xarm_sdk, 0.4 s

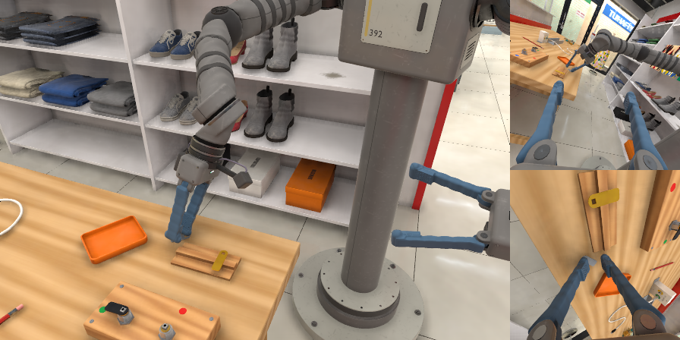R 745 -121 25, 43 -10 -90, 87 32 38, 25. L 543 234 145, 21 -98 -7, -92 -22 32, 124. Camera 1077 357 538, -64 -54 -55, -64 77 -1
right.set_servo_cartesian([744.6, -120.8, 25.0, 156.9, 13.0, 104.7])
right.set_gripper_position(173)
left.set_servo_cartesian([543.0, 234.0, 145.1, 102.0, -70.7, 0.6])
left.set_gripper_position(850)

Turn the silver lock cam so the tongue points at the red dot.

right.set_servo_cartesian([718.7, -100.7, 20.2, 157.4, 12.9, 104.9])
right.set_gripper_position(181)
left.set_servo_cartesian([543.2, 234.0, 144.9, 102.0, -70.7, 0.6])
